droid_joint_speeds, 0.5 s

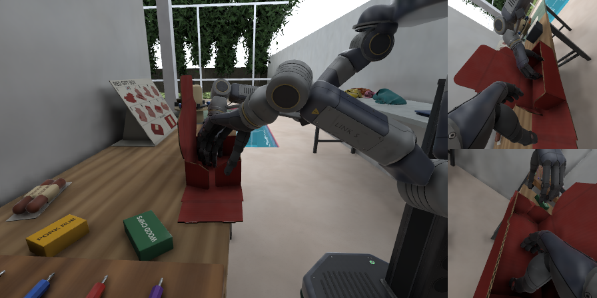R joints -1 51 -12 49 43 -84 -68, 596 -40 797, 0 -1 -100, 19 98 -1, 69, tips 15 4 124, 21 89 125, 4 88 125, -13 90 122, -27 90 109. L joints 36 31 -36 94 50 -73 -59, 566 158 876, 43 -1 -90, -44 87 -22, 84, tips 15 3 124, 22 -96 126, 4 -96 125, -13 -96 122, -28 -97 106. Torso joints 526. Base. Camera 521 658 1064, 7 -95 -32, -100 -7 -1

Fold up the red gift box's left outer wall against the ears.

[0.00, 0.00, 0.00, 0.00, 0.00, 0.00, 0.00, 0.22, 0.000, 0.000, 0.000, 0.000, 0.003, 0.000, -0.002, 0.003, 0.002, 0.000, 0.000, 0.000, 0.000, 0.000, 0.000, -0.08, -0.01, 0.10, -0.02, -0.26, -0.02, 0.70, 0.13, 0.000, 0.000, 0.000, 0.000, 0.000, 0.000, 0.000, 0.000, 0.000, 0.000, 0.000, 0.000, 0.000, 0.000, 0.000, 0.000, 0.000, 0.000, 0.000]
